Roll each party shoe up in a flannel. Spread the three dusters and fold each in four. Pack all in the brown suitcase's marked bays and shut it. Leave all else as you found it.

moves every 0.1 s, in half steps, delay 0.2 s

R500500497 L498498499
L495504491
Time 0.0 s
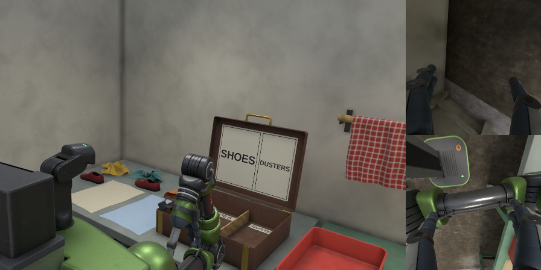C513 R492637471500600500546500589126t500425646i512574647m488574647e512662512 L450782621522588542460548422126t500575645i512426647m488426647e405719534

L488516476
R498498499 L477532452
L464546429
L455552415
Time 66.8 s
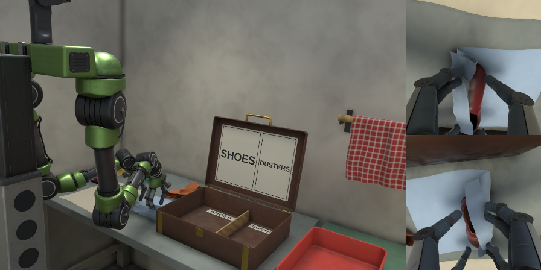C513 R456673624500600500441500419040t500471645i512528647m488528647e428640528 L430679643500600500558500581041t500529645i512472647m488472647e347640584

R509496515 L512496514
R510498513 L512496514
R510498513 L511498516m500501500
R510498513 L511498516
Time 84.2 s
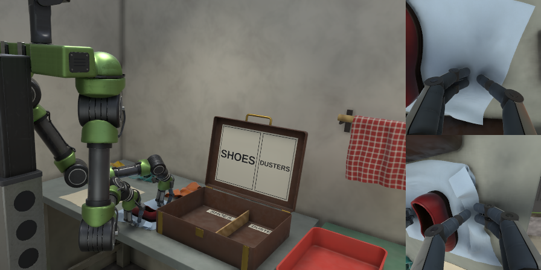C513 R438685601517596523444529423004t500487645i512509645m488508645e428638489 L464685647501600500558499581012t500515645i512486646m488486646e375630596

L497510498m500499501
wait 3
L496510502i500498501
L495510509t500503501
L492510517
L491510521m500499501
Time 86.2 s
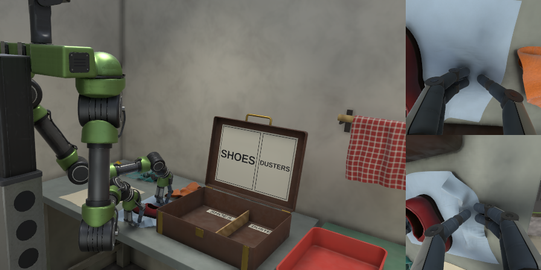C513 R438685601517596523444529423005t500487645i512509646m488509645e428638489 L462685658500600500558500581013t500515646i512485647m488486647e376628601

Lm500499500
Li500499500
Li500499500
R497502498
R493502492
R489502489
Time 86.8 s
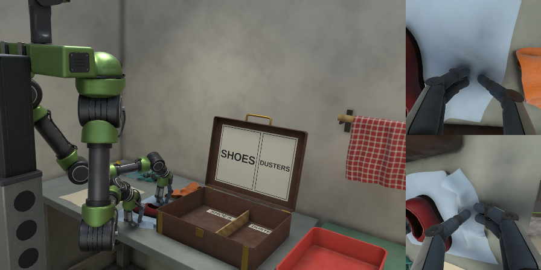C513 R438685601517596523444529423005t500487645i512509646m488509645e428638489 L462685658500600500558500581013t500516646i512486647m488486647e376628601

R488504486
R487504487t500499500i500504501m500504501
R488506486t500498500i500506501m500506501 Lt500503501
R500500500i500508502m500507502 L498500499500500500500i500499500
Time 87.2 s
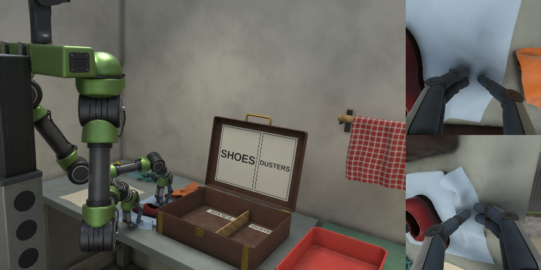C513 R436685600517596523444529423005t500487645i512509645m488509645e429637488 L462685658501600500558500581013t500516646i512486647m488486647e376628601

Ri500509502m500508502
Ri500509503m500508503
Ri500507502m500507502 L500500500
Ri500506502m500506502 Lt500502500
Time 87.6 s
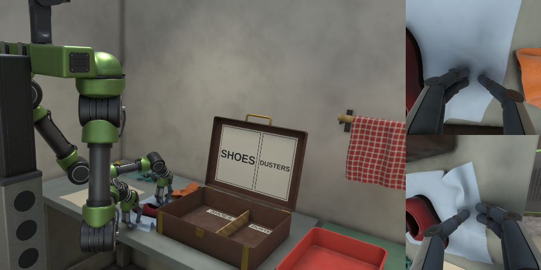C513 R436685599517596523444529423010t500485645i512513646m488513646e429637487 L462685658501600500558499581014t500517646i512485647m488486647e376629601

Rm500506502 Lt500501500
R495504496 L498502499i500501500
R493504492i500506503m500506503
R491504488 L498504499
R490506487 L498506499t500500501
R490508487
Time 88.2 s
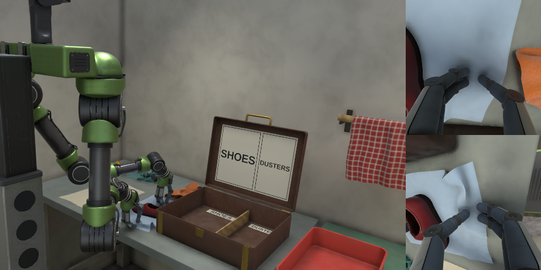C513 R436684599517596523444529423012t500485645i512514646m488514646e429637487 L462685658501600500558500581015t500517646i512485647m488486647e376629601

R490508487
R491508485
R491508485
R491508485
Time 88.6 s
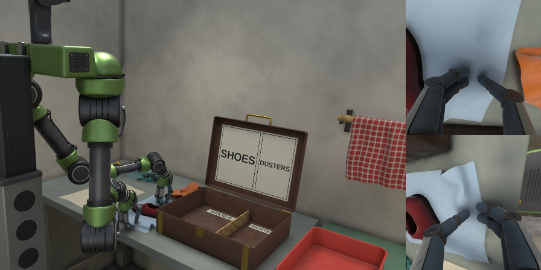C513 R434684597517596524444529423011t500485645i512513646m488513646e430637486 L462685658501600501558499581014t500516646i512485647m488485647e376628601

R490508487 L498504499t500501500
R490508487 Lt500500499
R491508485m500508503
R491508488i500508503m500509503
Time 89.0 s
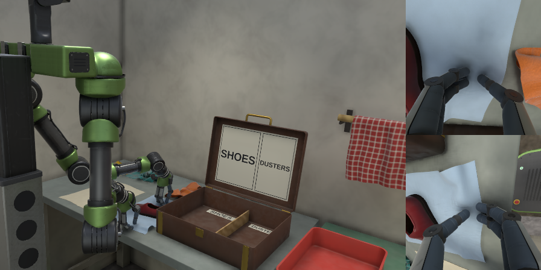C513 R433684595517596524444529423010t500485645i512513646m488512646e431636484 L462685658501600501558499581014t500516646i512485647m488485647e376628601

R495508491i500509503 L498504499
Rm500510503
Ri500510503m500511503 Lt500500501
Li500501500
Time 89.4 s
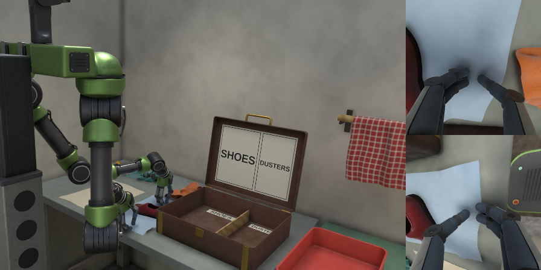C513 R432685594517596524444529423010t500485645i512512646m488512646e432636483 L462685658500600500558500581014t500516645i512485647m488485647e376628601

R498506496t500497501i500513503m500514503 Lt500503501i500498500m500497500
R501490496t500491500i500522502m500523502 L491488498t500510500i500491500m500491500
R504466495500502500500i500523502m500524502 L485466496500498500500t500512500i500490500m500490500
R508428496i500522501m500523501 L475430496500496500500
R510394497502504501500t500497500i500507499m500508499 L468402493500494500500t500502500i500497500m500497500
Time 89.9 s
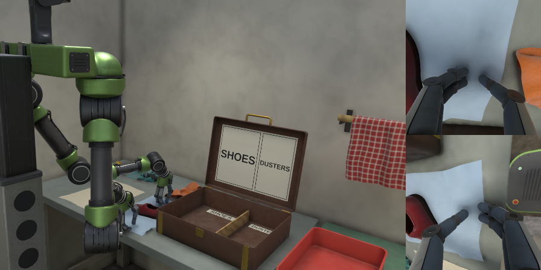C513 R432684594517596523443529423023t500480646i512521647m488521647e432636483 L461684658500600500558500581022t500520646i512481647m488481647e376629601

R510382500502508504500i500494499m500493499 L465406493495488496500m500501500
R510392503504512508500i500489499m500488499 L468434493490480490500i500501500
R510426510506518515500i500490499m500489499 L472466494484472485500t500498500m500501500
R511462516507524523500 L475486493480468480500t500499500
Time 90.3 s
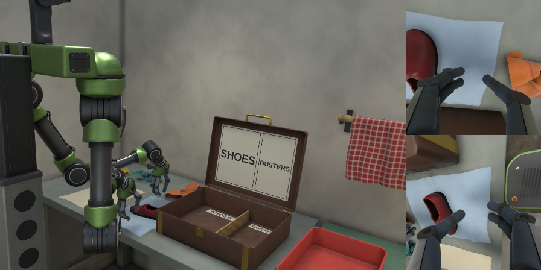C513 R434667593516596524440529425038t500476645i512531647m488532647e431636484 L457670657502600499554500584032t500525646i512476647m488476647e373630600

R511486521511530529500 L479492491479466478500
R513494523513532533500 L479494491479466478500
R514494524514534531500 L481492493479466478500
R516492525514534531500 L479492494479466478500
